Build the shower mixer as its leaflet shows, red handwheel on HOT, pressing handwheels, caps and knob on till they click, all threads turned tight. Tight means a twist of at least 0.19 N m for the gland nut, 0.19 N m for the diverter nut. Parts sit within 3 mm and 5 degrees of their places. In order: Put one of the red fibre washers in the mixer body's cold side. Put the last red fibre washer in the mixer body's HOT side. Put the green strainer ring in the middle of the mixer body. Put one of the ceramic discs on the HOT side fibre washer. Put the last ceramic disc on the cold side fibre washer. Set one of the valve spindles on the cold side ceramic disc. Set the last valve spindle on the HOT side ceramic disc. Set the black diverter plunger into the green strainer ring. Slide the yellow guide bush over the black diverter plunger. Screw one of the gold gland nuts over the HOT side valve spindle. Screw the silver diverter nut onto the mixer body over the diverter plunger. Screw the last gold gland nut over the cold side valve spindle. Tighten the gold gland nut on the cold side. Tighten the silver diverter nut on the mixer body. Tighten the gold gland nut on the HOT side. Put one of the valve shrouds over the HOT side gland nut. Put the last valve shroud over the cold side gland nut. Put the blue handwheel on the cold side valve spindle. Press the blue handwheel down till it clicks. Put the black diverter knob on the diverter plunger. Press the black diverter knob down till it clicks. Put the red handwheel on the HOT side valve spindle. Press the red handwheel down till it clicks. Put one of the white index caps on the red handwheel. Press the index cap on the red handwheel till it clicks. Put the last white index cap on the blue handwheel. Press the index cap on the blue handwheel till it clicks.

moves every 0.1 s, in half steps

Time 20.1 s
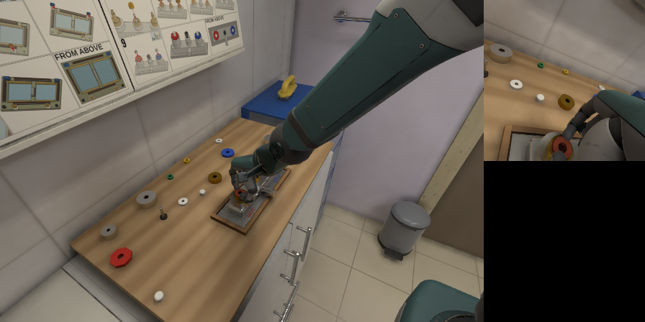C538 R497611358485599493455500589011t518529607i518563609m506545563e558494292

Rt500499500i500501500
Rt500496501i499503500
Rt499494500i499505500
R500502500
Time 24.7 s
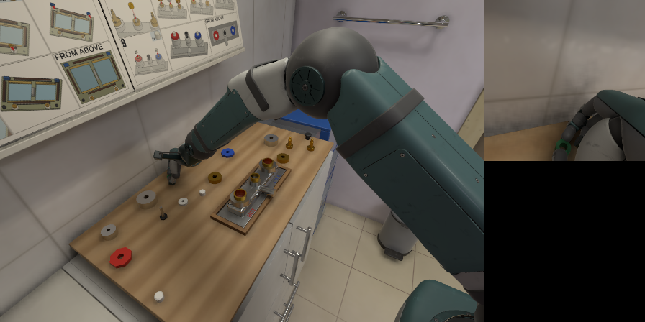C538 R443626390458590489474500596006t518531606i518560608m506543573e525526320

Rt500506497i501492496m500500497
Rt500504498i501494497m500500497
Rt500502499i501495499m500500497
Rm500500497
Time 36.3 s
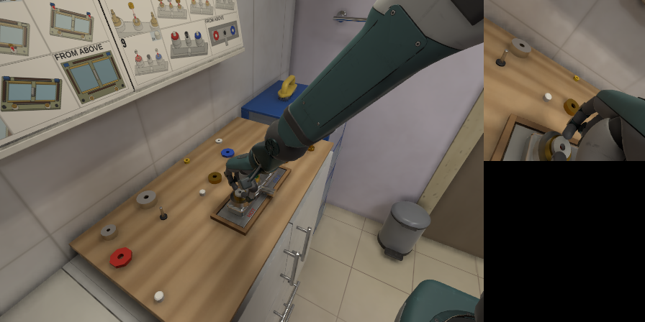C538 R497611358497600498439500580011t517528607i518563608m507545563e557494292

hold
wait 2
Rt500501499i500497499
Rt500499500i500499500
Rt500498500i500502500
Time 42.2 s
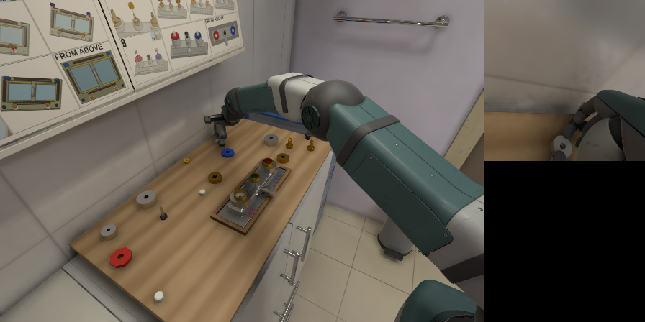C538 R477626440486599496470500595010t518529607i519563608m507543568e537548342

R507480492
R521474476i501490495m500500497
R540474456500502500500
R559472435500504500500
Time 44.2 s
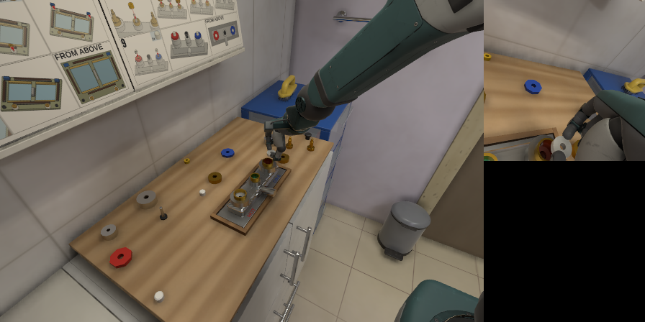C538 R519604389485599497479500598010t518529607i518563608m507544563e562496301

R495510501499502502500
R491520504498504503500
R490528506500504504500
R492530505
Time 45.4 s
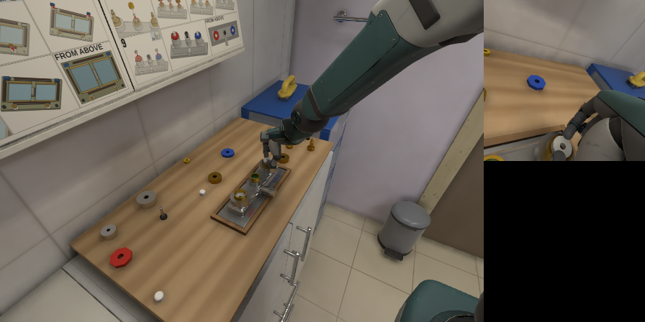C538 R517611390482598497482500598010t518529607i518563608m507544563e560499306

Rt499495500i499504500
Rt499495501i499505500
hold
Rt500497500i500503500
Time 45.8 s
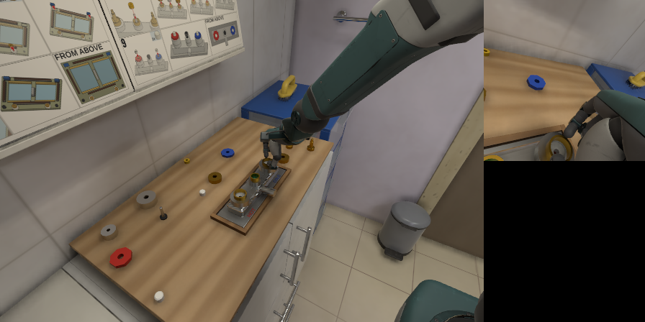C538 R517611390482598497482500598015t518525607i517567608m507544563e560499307

Rt500497500
R502494501t500499500i500499500
R502480508501500498500t500501501i500499500m500500502
R510478527502498497500t500503500m500499506
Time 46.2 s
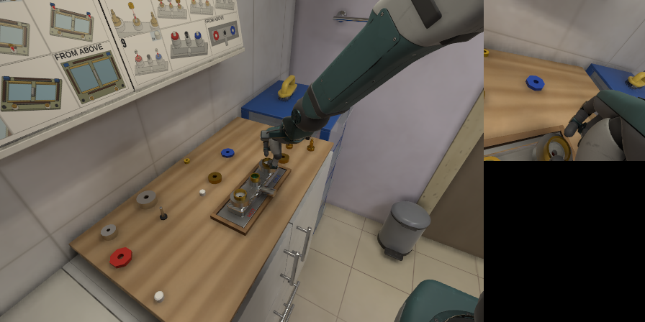C538 R517610391483598497482500598018t518524607i517568608m507544563e560498306

R523490555504498493500m500498507
R535502579505498491500m500499507
R544508591506500490500t499501500m500500506
R549510594506498490500
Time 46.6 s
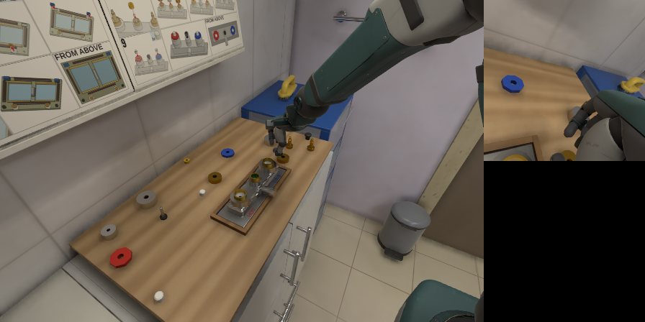C538 R522609403488599500481498598014t518526607i517568608m507543571e561502313

R554510593507498488500
R558508587506500490500
R557508580506500490500
R548506563507500492500
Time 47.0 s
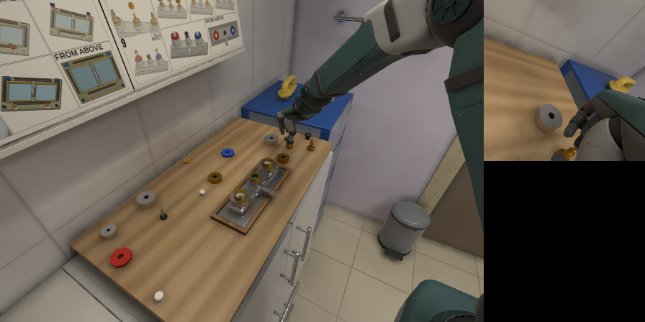C538 R534611423496600503480496598014t517526607i517568608m507543574e563509324

R536504545506500494500
R522502525
R510500511
hold
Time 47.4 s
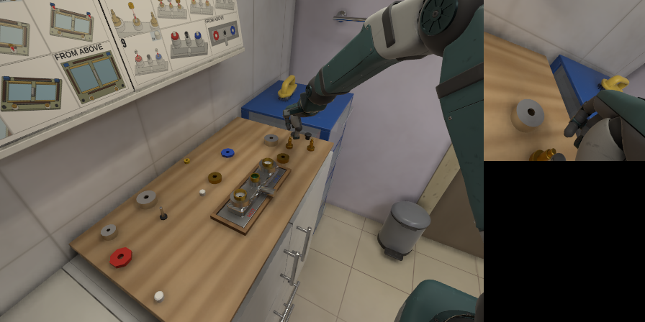C538 R539612430499600506480494598014t517526607i517568608m507543574e564512327

hold
hold
R500510500
R499522502
R499536502
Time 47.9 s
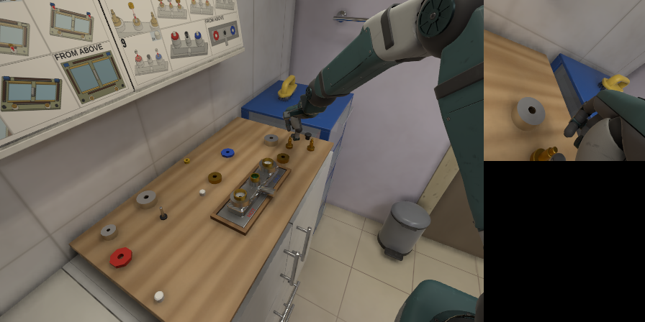C538 R539614430499600506480494598014t517526607i517568608m507543574e564513328

R500540500
R500534500
R500524500
hold
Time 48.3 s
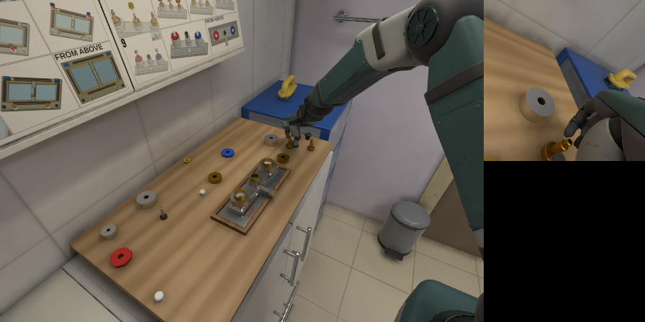C538 R539620430499600506480494598014t517526607i517568608m507543574e563516331

hold
hold
Rt501505500i501495500
hold
Rt500504500i500495500
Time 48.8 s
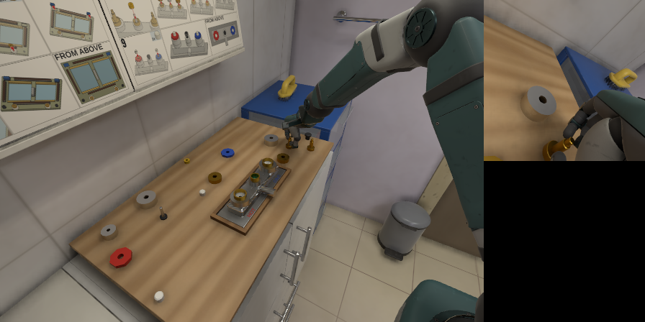C538 R539621430499600506480494598009t518529607i518564608m507543574e563516332

Ri500495500
Rt500501500i501495500
Rt500502500i501494500
Rt500503500i501494500
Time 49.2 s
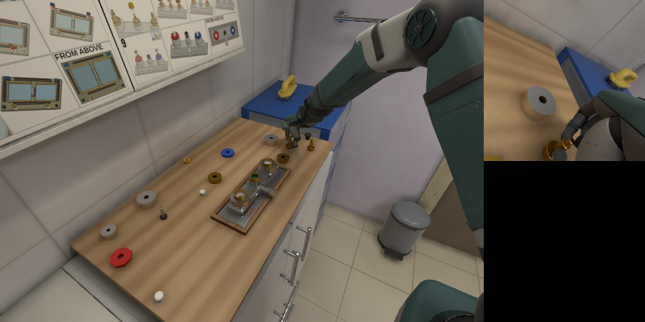C538 R539621430499600506480494598005t518531607i518559608m507543574e563516332

Rt500504500i500494500
Rt500500499i500499499
Rt500502497i500497497m500500499
Rt501505496i501495495m500500497
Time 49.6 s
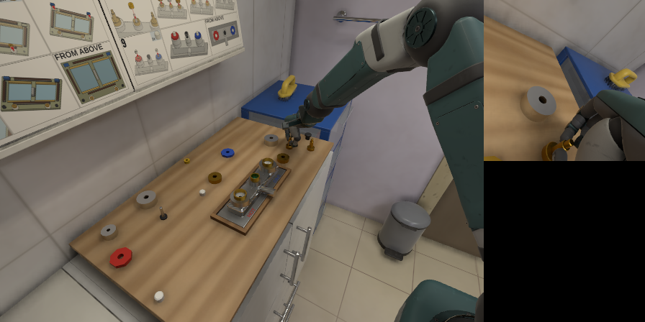C538 R539621430499600506480494598003t517532607i518556608m507543574e563516332

Rt501507496i501494496
Ri502493497m500500497
Rm500500497
Rm500500497
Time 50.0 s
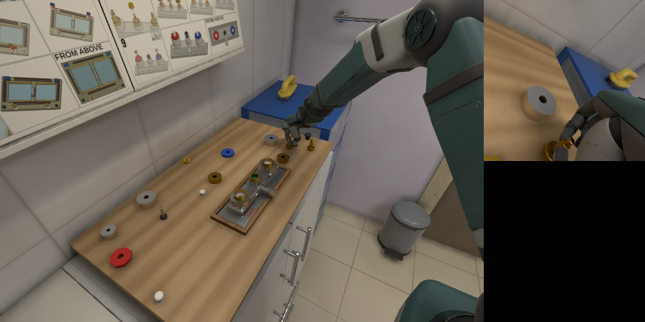C538 R539621430499600506480494598001t518534606i520556608m507543570e563516332

Rt500506497i500492496m500500497
hold
R499496497m500500497
R498486496
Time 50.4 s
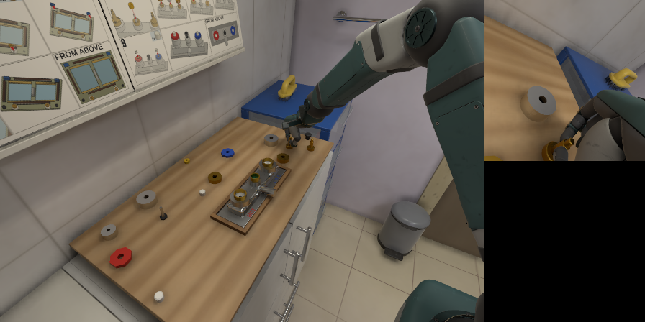C538 R539621430499600506480494598001t518534606i518556608m507543567e563516331

R489476487500498500500m500500497
R478474471500494500500
R466470452500492500500
R455466434500490500500m500501499
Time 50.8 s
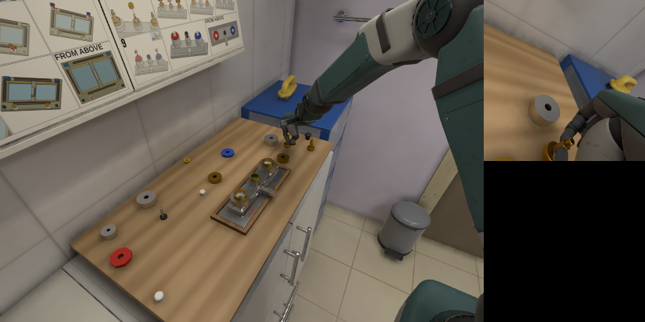C538 R535616425499600506477494597001t518534606i518556608m507543564e562511326

R451462422500488500500
R450460419500486500500
R451458418498486499500
R455458415498486499500
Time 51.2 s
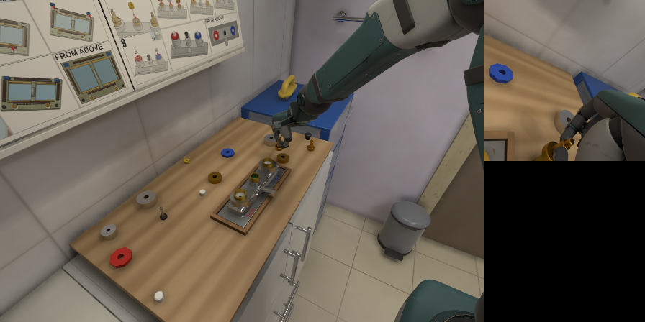C538 R526608409498600506468493595001t518534606i518556608m507544563e561502314

R459460416499488502500
R462464422499488502500
R470470436498490499500
R479478453498492499500
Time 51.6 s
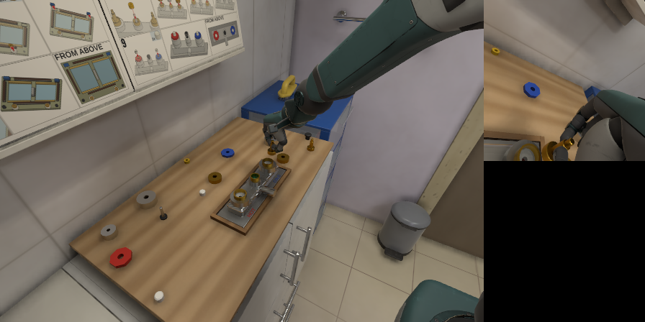C538 R519601393498600506460493592001t518534606i518556608m507544563e562496301

R487488471
hold
hold
hold
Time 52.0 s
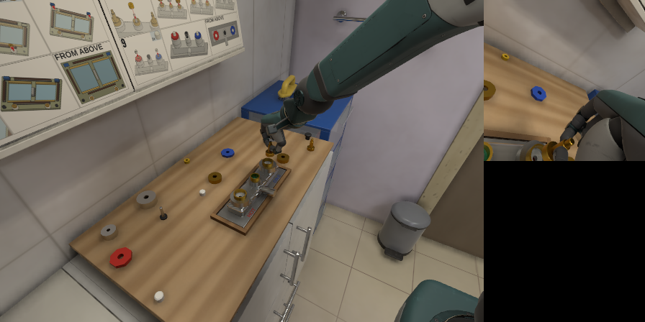C538 R518600390498600506459494591001t518534606i518556608m507544563e563495298

hold
R496510502
R494522506500500500500
R494528506
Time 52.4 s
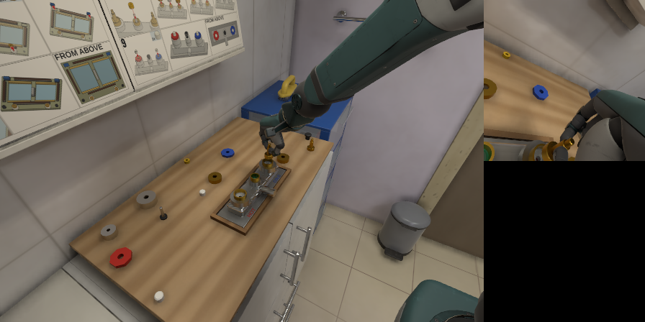C538 R517602390498600505459494591001t518534606i518556608m507544563e562495300

R495528504
R497524501
R500520500
R500516500
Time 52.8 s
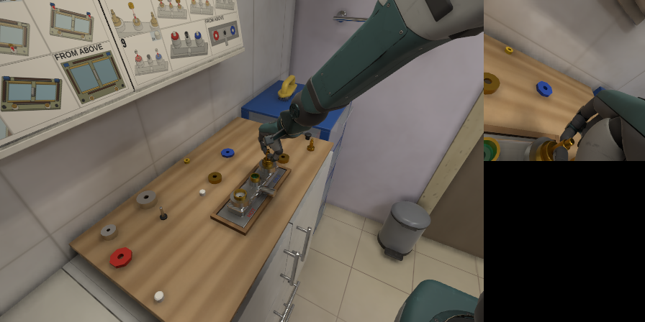C538 R517607391498600505459494591001t518534606i518556608m507544563e560497304

R500514500
R498508499
hold
hold
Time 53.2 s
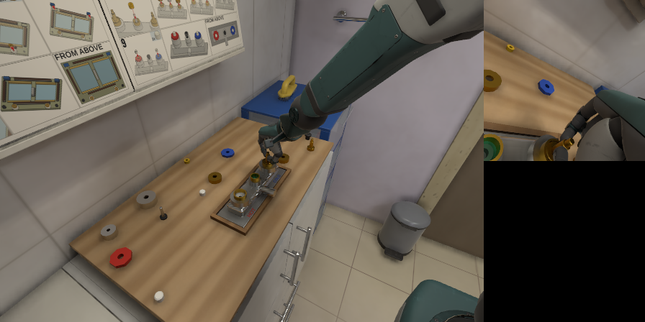C538 R517609391497600505459494591001t518534606i518556608m507544563e560498305

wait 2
Rt500503499i501496498
Rt500499500i500499500
Rt500498500i500502500
Rt500495501i499504500
